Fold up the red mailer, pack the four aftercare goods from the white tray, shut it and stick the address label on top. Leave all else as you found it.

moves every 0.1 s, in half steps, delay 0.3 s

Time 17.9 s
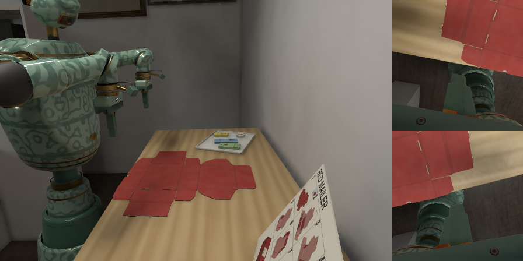C517 R430561451499600500494500400000e403512384 L437561555500600500494500400000e425502626

R578580499 L582580491
R582586499 L584586491
R582586499 L584588491
R582586499 L586588491498500498500
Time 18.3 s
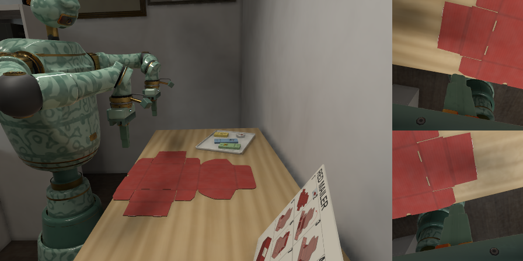C517 R444575451499600500494500400000e408521388 L451575554499600501493501400000e430511621

R584584499498500498500 L586588491
R584584499 L586588491
R582584499 L584586491
R572584498 L574586492
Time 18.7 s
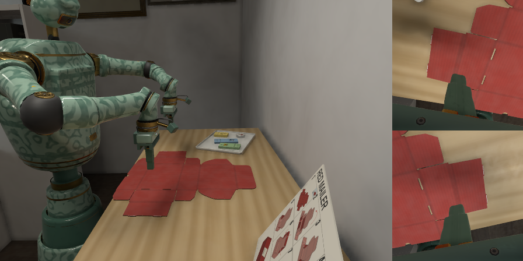C517 R463594450498600500493500400000e415532397 L470595552499600501493501400000e435523612

R558582500 L560584494
R534566501 L536568497
R514550500 L514552498500500498500
R504534500 L504536498
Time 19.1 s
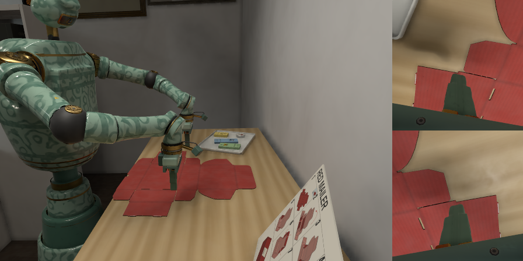C517 R479613450498600500493500400000e421542411 L487614551499600501493501400000e439535598

R500522500 L502524498
R500512500 L500512500
hold
hold
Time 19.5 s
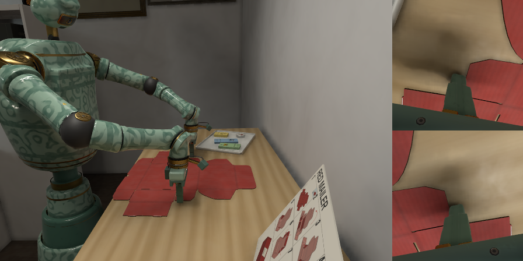C517 R480622450499600500493500400000e421546415 L489623551499600501493501400000e439540593

R500506500
R502510500
R502512500
L500506500
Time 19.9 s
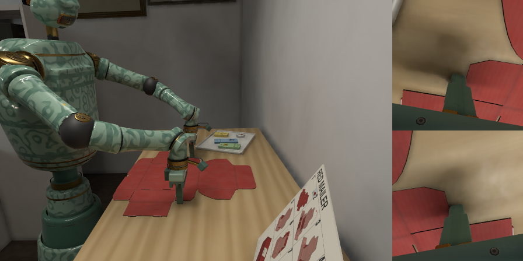C517 R480622450500600500493500400000e421547415 L489623551500600501493501400000e439540593

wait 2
R506508504 L502504496
R510504506 L504502490
R512502510500498500500 L504500486
R508500512 L502498488
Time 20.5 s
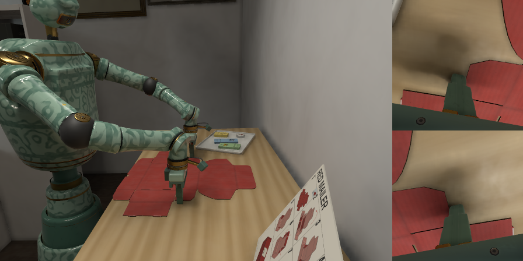C517 R480622450500600500493499400000e421547415 L489623551500600501493501400000e439540593

R506490514 L502488488
R504478514 L500476486
R501468518 L497468482496500500500
R499466520 L497466480
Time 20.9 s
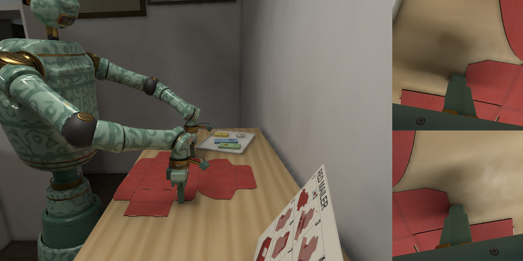C517 R482622451499600498494498400000e422546417 L489622550500600502493502400000e439540592

R499468524 L497468476
R501472528 L497472474
R501476530 L497476470
R501482526 L497482476
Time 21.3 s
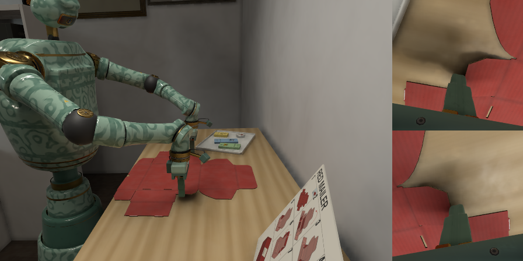C517 R482615452499600498494498400000e423543415 L489615548500600502493502400000e440537593

R498500496 L498498504
R497524468 L501522534
R497550472 L501550530
R498558496 L500560504
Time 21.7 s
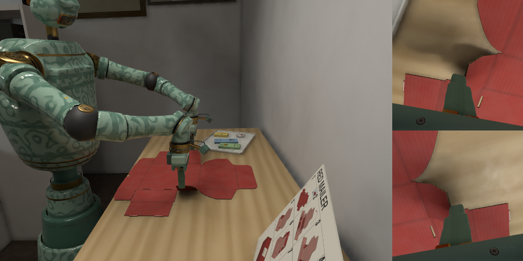C517 R482611454499600499494499400000e424542415 L489612546500600501493501400000e441535594

R500526514 L496526486
R501478524 L497478476
R503452540 L495452460
R502450554 L494450446
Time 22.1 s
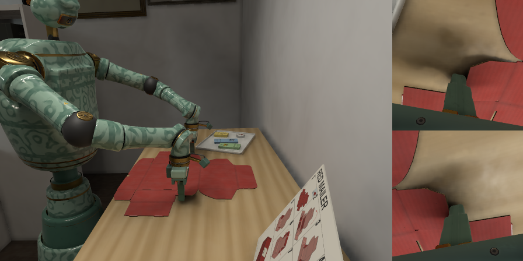C517 R482620451499600499494499400000e422546416 L489621549499600501493501400000e439540593

R504462568504500500500 L494462432
R503476576 L494478426
R506490572508500500500 L496488430492500500500
R504498568516500499500 L494496434484500501500
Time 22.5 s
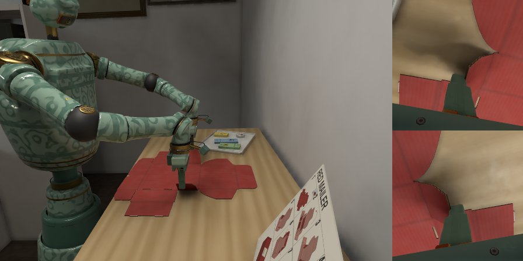C517 R482610461500600499494499400000e425542419 L489611539500600501493501400000e442535589

R500512562518500499500 L492512440480500501500
R500526552518500499500 L494526448482500499500
R501538542516500499500 L495536458486500500500
R501542530512500498500 L497540468488500500500
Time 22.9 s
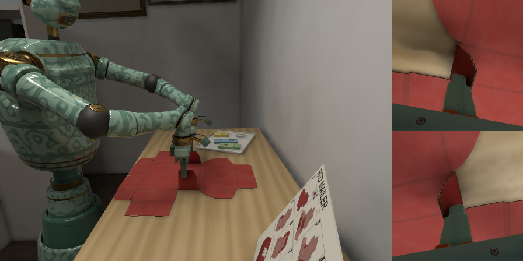C517 R483610476500600509493508401000e428544426 L488611525499600491494491401000e443537582

R499536520 L497536480
R500528510 L498528490498500500500
R500514504 L500516498
hold
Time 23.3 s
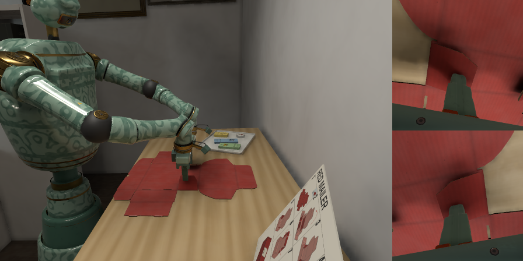C517 R484619483500599517493517402000e426549431 L487619517499599483493483402000e441543577

hold
R498478490496498500500 L500476510504500500500e510480514
R497452478492498502500 L501448524510500500500e515462527
R498440454484500501500 L504440546516500499500e515456535
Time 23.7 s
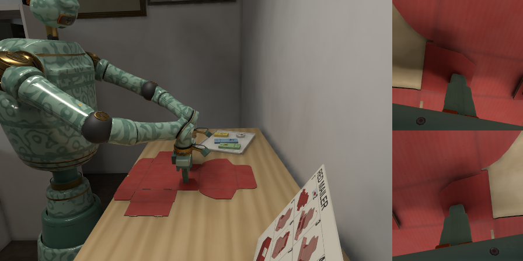C517 R484619483501598517493517402000e426549432 L487620517499599483493483402000e440544576

R492450436480500501500 L500450564520500499500
R479472423482500501500 L487472580518500501500
R457494421488500502500 L467496585512500500500
R422504433492500502500 L435506576508500500500
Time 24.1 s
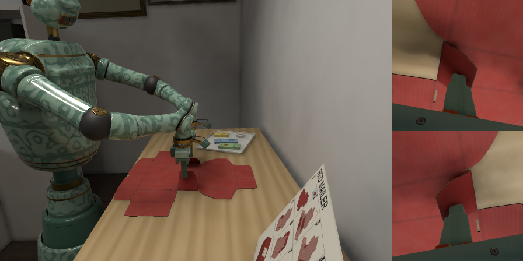C517 R483609474500600507494507400000e427544425 L488610526500600493493493400000e443536583

R396506453 L404508563506500500500
R381510466 L386508550
R377510476 L381510542
R377510480 L381512538
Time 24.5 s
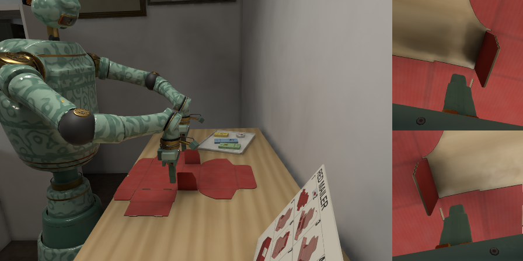C517 R468609460500600501494501400000e418543408 L474610542500600500493500400000e439534601

R377512480 L381514538
R387520482 L391520534
R402528485 L407528529
R438538490 L441540518
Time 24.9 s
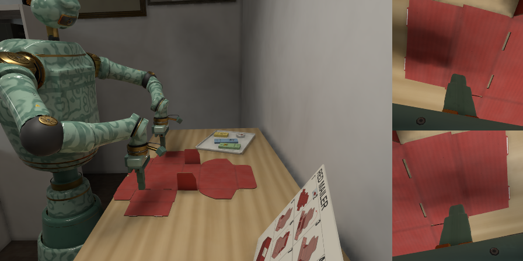C517 R441612455500600500494500400000e405544394 L448613550500600500493500400000e429535616

R474544495 L476546507
R492536498 L494536502
R498522500 L498520500500500500500
L498508500
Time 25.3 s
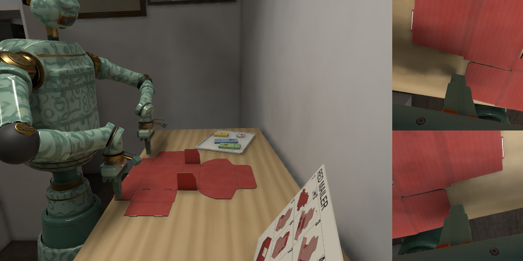C517 R427620453500600500494500400000e396547390 L435621554500600500493500400000e424540620

L498508500
hold
hold
R500504506 L496504496
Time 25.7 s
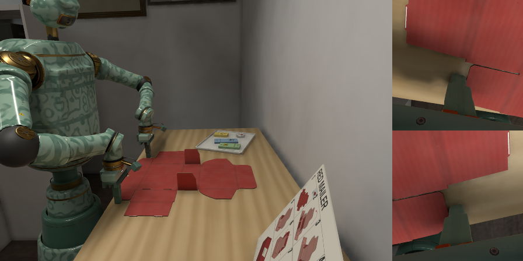C517 R427622453500600500494500400000e396547391 L435623554500600500493500400000e423541619

R500502510 L492502492500498500500
R500500514 L492500488
R502498512 L494498488
R502488510 L498488490
R502476512 L498476490
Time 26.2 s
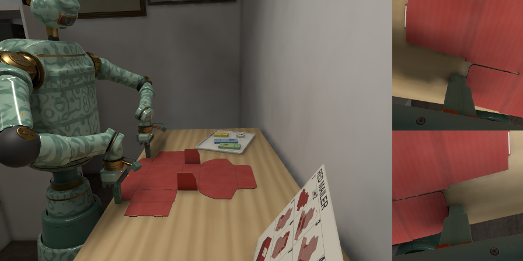C517 R427622454499600500494500400000e397548391 L434623554500600501494501400000e424541619

R500468514 L498468486
R499468518 L497466484
R501468520 L499468480
R501472524 L499472476
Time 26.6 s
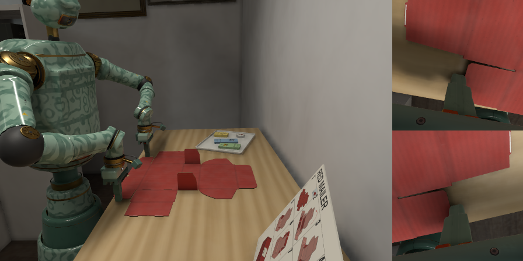C517 R427619455499600499494499400000e398547391 L434620553500600502494502400000e425539618

R501474526 L499474474
R501482522 L499480478
R500500492 L500498508
R497520464 L503522536
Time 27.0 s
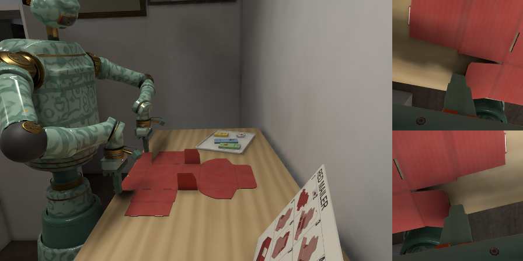C517 R427612457499600498494498400000e401545392 L434613550500600502494502400000e428537617

R497546472 L501548530
R498560496 L498560506
R500526514 L498526486
R501478524 L499478476
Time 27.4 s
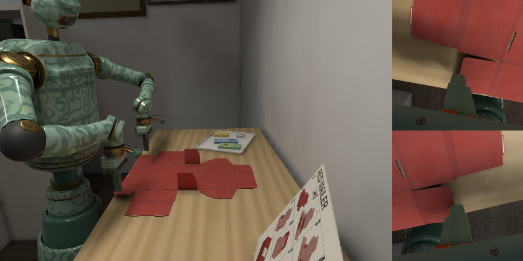C517 R427614454499600500494500400000e397545390 L434615554500600501494501400000e424538620

R503452536 L497452462
R502450550 L496450450e537480465
R504462564 L496460438
R504476572504498500500 L496474430
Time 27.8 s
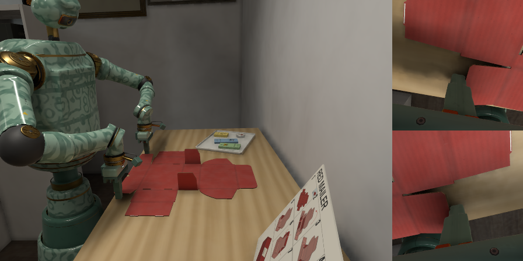C517 R427616457499600499494499400000e400546393 L434617551500600501494501400000e427539617

R504488572508498498500 L496488430492500500500
R504498568514500498500 L494498432484500501500
R502514560518500499500 L494512440480500501500
R502526552520500499500 L496526448482500499500
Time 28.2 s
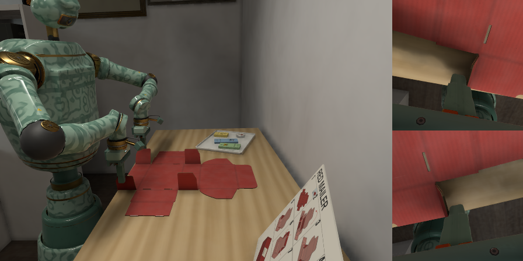C517 R428609470499600501495501400000e410548401 L433609537500600500494500400000e435537606

R501536542516500499500 L495536458484500499500
R499540532512500498500 L497540468488500500500
R499536520 L499536482
R500530510 L498528490498500500500
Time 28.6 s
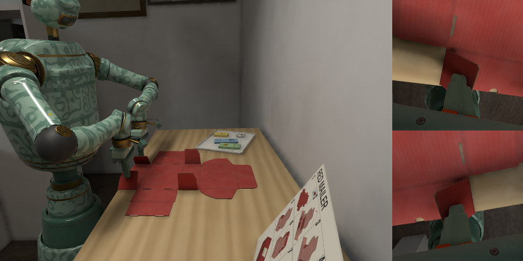C517 R429613483500599514494514401000e409554406 L432614525499599487494487401000e434545601

R498516502 L498516496
R498506500
hold
hold
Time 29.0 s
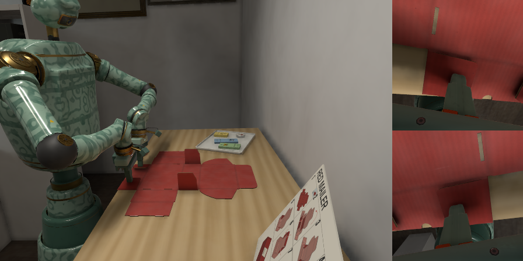C517 R429620487501599517494517402000e407558408 L432621521499599483494483402000e432549599

R498476490496500502500 L500474510504500500500
R499450476492500502500 L501448524508500500500
R500442454486500500500 L504440546514500498500
R500450436480500501500 L502450562520500499500
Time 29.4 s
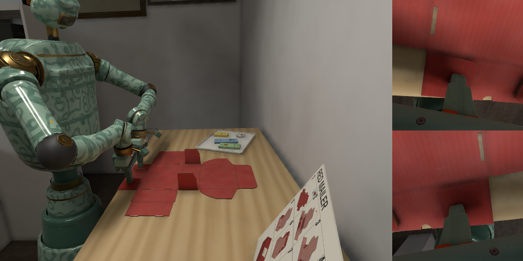C517 R428618486500599516494516401000e408557408 L432619522499599485494485401000e433547600

R520472431480500501500 L496474556516500501500
R548492436484500501500 L488494546510500500500
R577508477490500502500 L479504537508500500500
R593516523 L469506533508500500500
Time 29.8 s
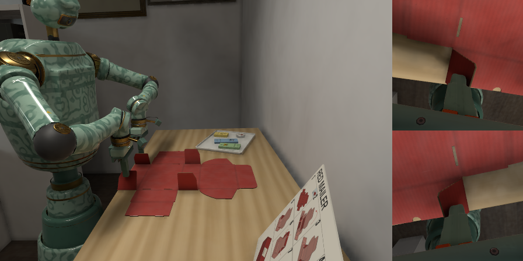C517 R430608474500600504494504400000e410548402 L432609533500600495494495400000e435538605

R578518571496500500500 L461510523
R553518602496500498540 L456512509
R540518613496500498540 L456514499
R536516611496500498540 L460518493
